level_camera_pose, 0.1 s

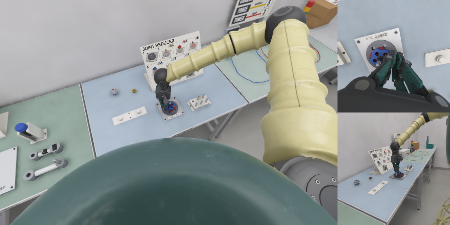R -29 771 514, 0 100 -1, -100 0 9, 4. Base. Head -12 60. Camera 854, 0 86 51, 100 0 0
R493693378500600499400500509004 B500500500 E500500

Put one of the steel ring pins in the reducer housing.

R493693378500600499400500509000
